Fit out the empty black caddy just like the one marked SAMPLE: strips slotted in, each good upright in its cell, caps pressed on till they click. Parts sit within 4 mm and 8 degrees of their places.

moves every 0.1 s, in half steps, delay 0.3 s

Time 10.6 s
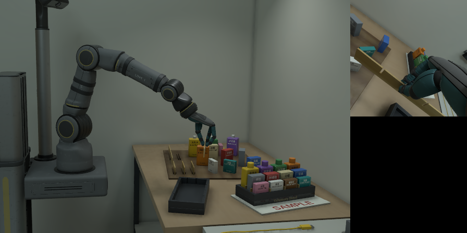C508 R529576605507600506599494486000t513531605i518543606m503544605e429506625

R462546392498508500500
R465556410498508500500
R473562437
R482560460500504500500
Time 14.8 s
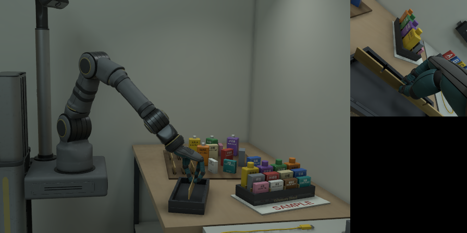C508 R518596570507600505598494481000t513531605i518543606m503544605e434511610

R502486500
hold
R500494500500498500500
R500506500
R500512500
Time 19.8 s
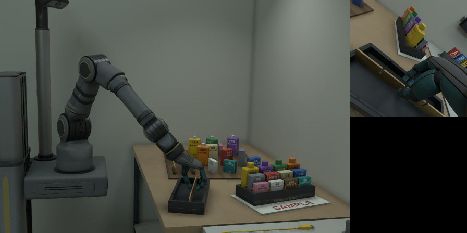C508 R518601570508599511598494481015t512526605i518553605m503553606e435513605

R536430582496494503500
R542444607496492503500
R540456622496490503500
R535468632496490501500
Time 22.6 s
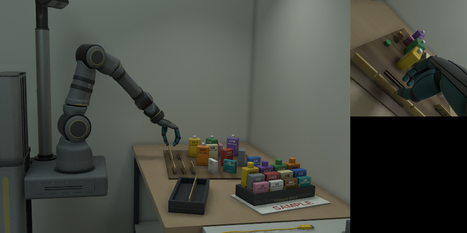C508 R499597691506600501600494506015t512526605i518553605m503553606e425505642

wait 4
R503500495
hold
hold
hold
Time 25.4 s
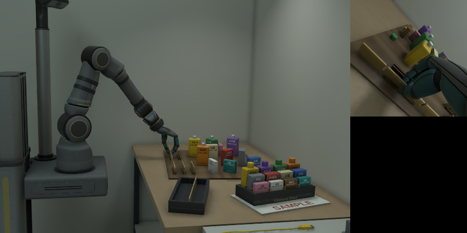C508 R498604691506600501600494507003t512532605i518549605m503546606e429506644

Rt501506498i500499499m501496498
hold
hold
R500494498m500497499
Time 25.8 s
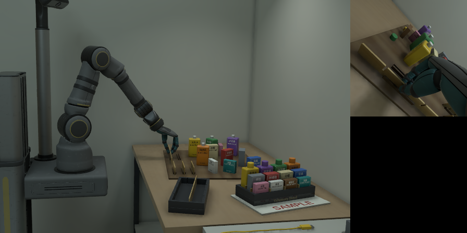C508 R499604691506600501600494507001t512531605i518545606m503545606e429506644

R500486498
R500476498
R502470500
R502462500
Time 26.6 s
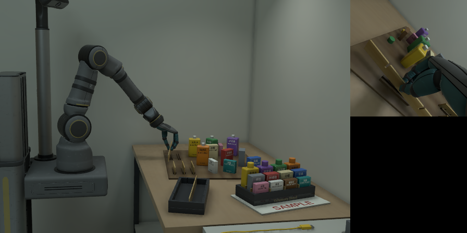C508 R498598691506600501600494507000t513533605i518547605m503544606e425505642

hold
R500500500
R500496500
R500476500
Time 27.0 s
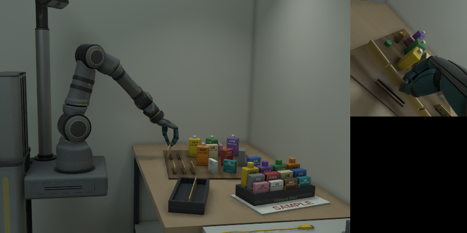C508 R499595691506600501600494507000t513533605i518547605m503544606e424505641

R504452497
R518430483498500500500t499504499i500497499
R538422466
R560428441
R575442420498502500500
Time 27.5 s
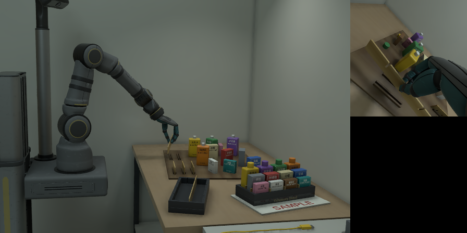C508 R499591691506600501600494507000t513533605i518547605m503544606e422504640

R581458401
R577472390498502500500
R570480381498502500500
R563486374
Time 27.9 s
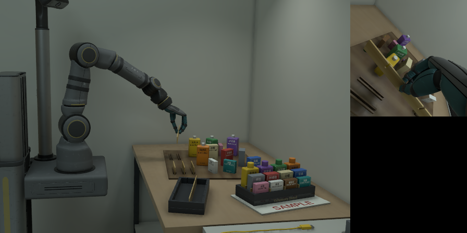C508 R510578679505600499600495507000t513533605i518546605m503544606e420504637

R554488371496502501500
R546492368
R535496366496502499500
R527498363
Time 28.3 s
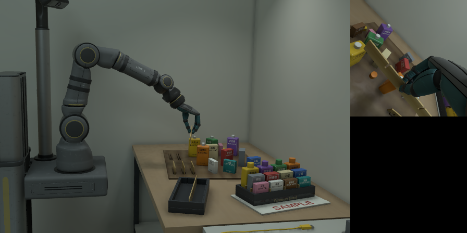C508 R521575658505600498600495505000t513533605i518546605m503544606e422504635

R519498362498502498500
R512500361
R504502362496502501500
R496506361
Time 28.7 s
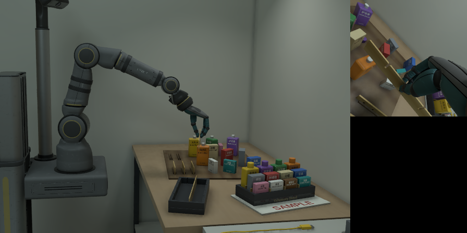C508 R527575635505600497600495504000t513533605i518546605m503544606e424504632

R488508362
R480510363498502500500
R471514367
R463518370496502501500
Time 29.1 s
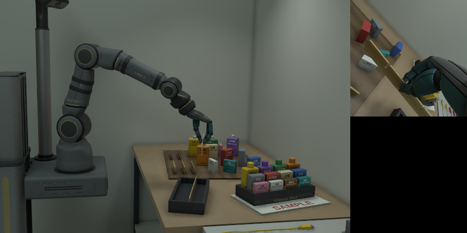C508 R527575612505600496600495503000t513533605i518546605m503544606e426505628

R453526373
R448534380496502501500
R445546397
R447558415496502501500
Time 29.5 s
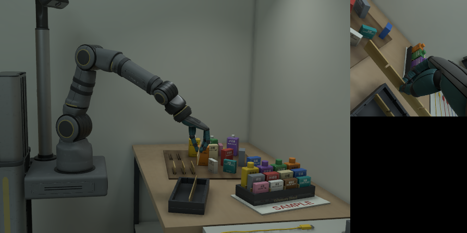C508 R521578589505600494600495502000t513533605i518546605m503544606e428506623

R458564443
R471564466
R486544486
R495524495
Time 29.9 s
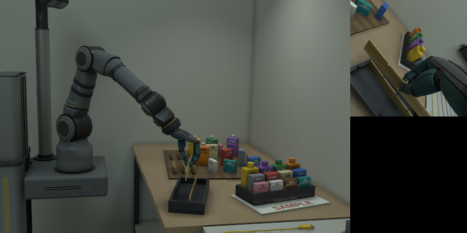C508 R512587573505600493600495501000t513533605i518546605m503544606e430507618

hold
hold
hold
hold
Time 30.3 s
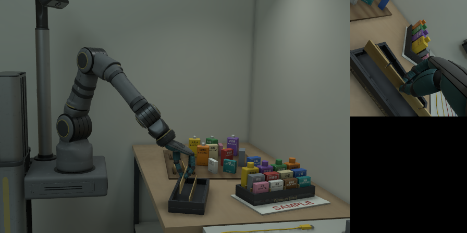C508 R510593571505600492600495501000t513533605i518546605m503544606e431508616

hold
hold
R500498502
hold
hold
R502500502t501505498
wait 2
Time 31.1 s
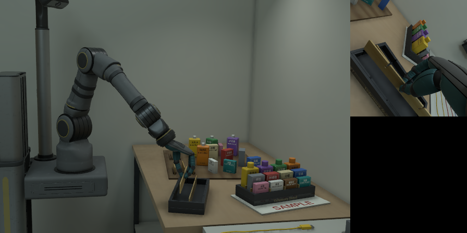C508 R510593571505600492600495501000t513533605i518546605m503544606e431508616

R502506498500504502500
R501510496500506502500
R501510496500506502500
R500506498
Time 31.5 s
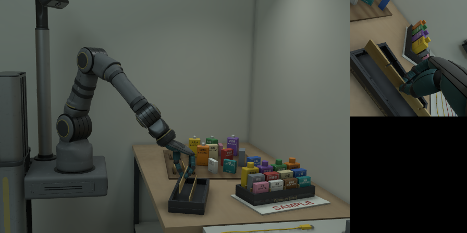C508 R510593571505600492600495501000t513533605i518546605m503544606e431508616

R500504500
R500504500
R500508502
R500512502
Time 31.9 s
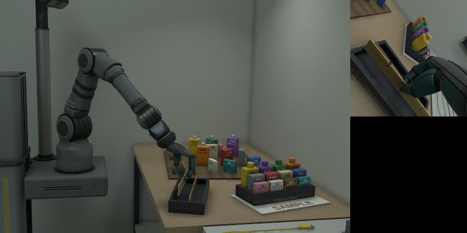C508 R510595571503600492600496498000t513533605i518546605m503544606e432508616

R500512502
hold
hold
hold
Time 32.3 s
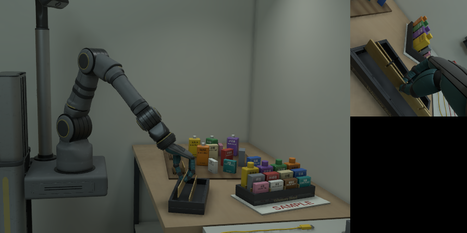C508 R510596571503600492600496498000t513533605i518546605m503544606e432508616

R502494500t499504499
R502488500
R500486500
R498490500498498498500
hold
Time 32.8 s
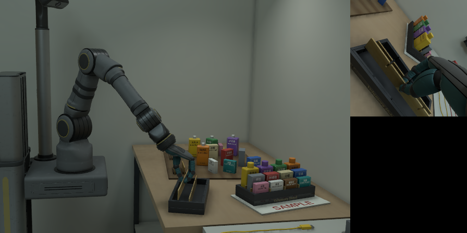C508 R510596571503600492600496498000t513533605i518546605m503544606e432508616

R500500500498498498500
R502506500
R502512500
R500512500
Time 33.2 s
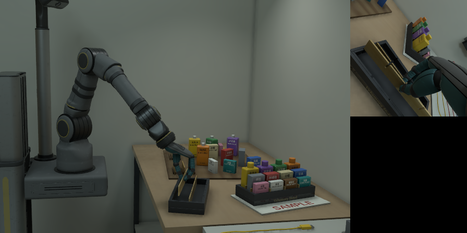C508 R510595571504600491600496499000t513533605i518546605m503544606e431508616

hold
hold
hold
R502492500
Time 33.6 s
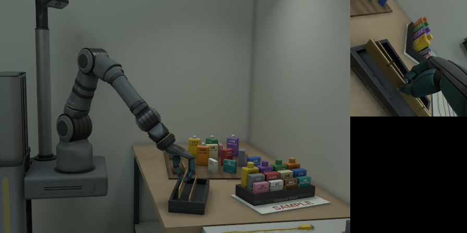C508 R510597571504600491600496500000t513533605i518546605m503544606e432508615

R502486500
R502486500500502500500
R502494500
R502506500
R500514502
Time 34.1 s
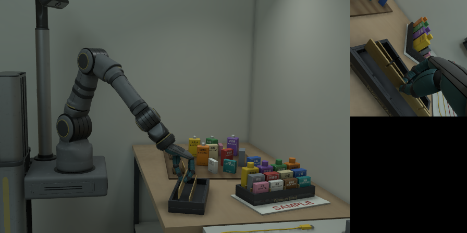C508 R510596571504600491600495499000t513533605i518546605m503544606e431508616

R500512502
hold
hold
hold
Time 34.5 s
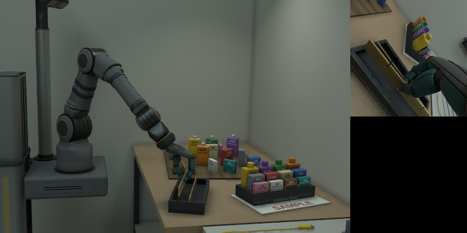C508 R510596571504600491600496499000t513533605i518546605m503544606e432508616

R502494500
R502488500
R502486500498502500500
hold
R500498500500502502500
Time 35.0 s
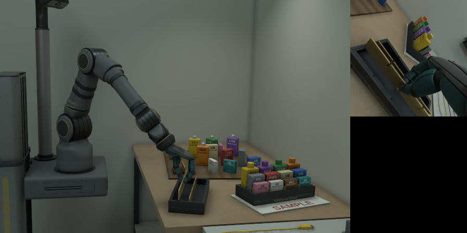C508 R510597571504600491600496499000t513533605i518546605m503544606e432508616

R500504498
R500508498
R502512500
R502510502
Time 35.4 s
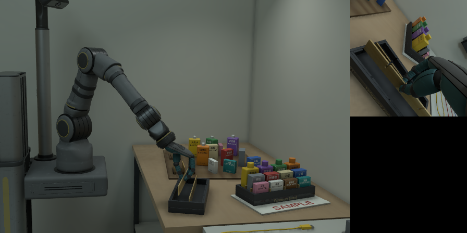C508 R510595571504599490600496498000t513533605i518546605m503544606e431508616

hold
hold
R500500500
hold
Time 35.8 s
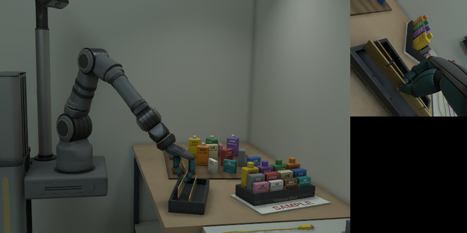C508 R510597571503600491600496498000t513533605i518546605m503544606e432508616

hold
R502500500
R502502502502498500500
R502504502504498497500
hold
R500506500504500499500
R500508498504500499500
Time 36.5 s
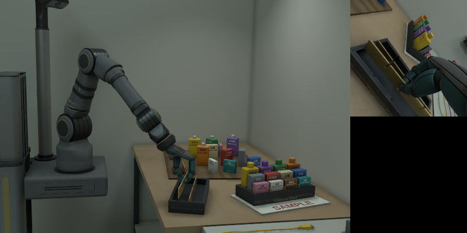C508 R510597571504600491600496498000t513533605i518546605m503544606e432508616

R502508498504500499500
hold
hold
R500500502
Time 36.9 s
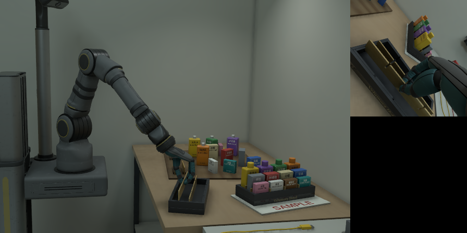C508 R510598571505600494600495498000t513533605i518546605m503544606e433509614

hold
hold
R502508500502500500500
R502514500504500499500
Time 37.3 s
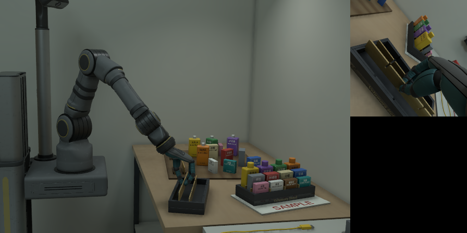C508 R510599571505600495600495498000t513533605i518546605m503544606e433509614

R502520500
R500518500
R500512500502500500500t501505499
hold
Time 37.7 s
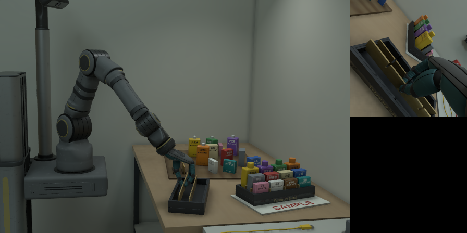C508 R510600571505600496600495498000t512533605i518546605m503544606e434510613

R502502500
hold
hold
Rt501502500i500499500m500499500
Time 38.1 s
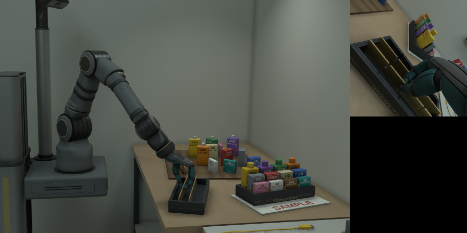C508 R510602571505600497600495498000t513533605i518546605m503544606e434510612

Rt500501500i500501500m500500501
Rt500499500m500501500
Rt500498500i500502500m500502500
Rt500498499i500503500m500503499
Rt500497500i500503500m500503500
Rt500494499i500506500m500508499
Ri500504500
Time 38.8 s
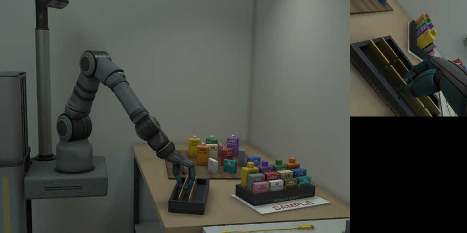C508 R510602571505600497600495498004t513531605i518548605m503546606e434510612

hold
Rt500499500
R502492500m500506501
R502476500m500506502
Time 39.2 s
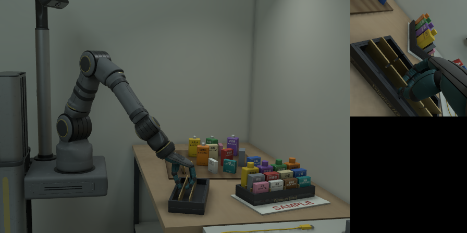C508 R510602571505600497600495498013t513526604i518553605m504549604e434510612

R505460509m500507502
R511450523m500503501
R519450550498498502500m500499500
R529456577498496500500m500497500
R533466600496496501500
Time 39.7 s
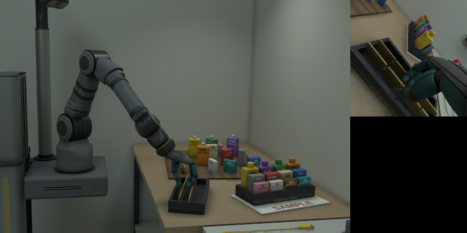C508 R510598572505600497600495498016t513526605i518553605m504556606e432509615

R535476616498496500500
R532484625498496500500
R529490629498494500500
R523496630498494500500
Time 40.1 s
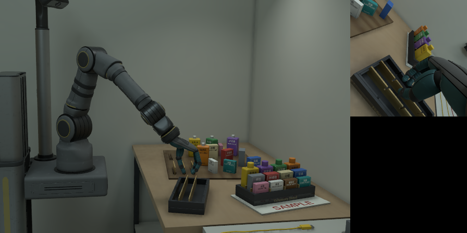C508 R515591585505600495600495500015t513525605i518553605m504553606e429506622

R519500631498494500500
R513506632498496500500
R509510630498496500500
R502516625498496500500
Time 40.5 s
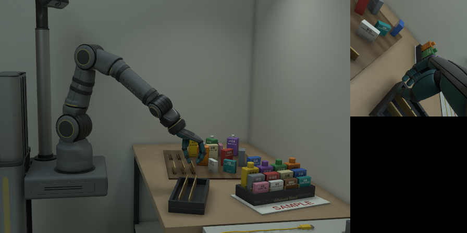C508 R519589607505600494600495503015t513525605i518553605m504553606e426505627

R498522615498496500500
R496528596498496500500
R494538574
R497534547
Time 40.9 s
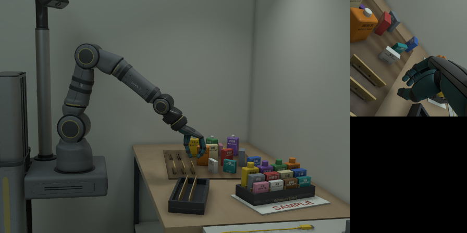C508 R520591629505600492600495506015t513525605i518553605m504553606e426504632

R497522525
hold
R500502500
hold
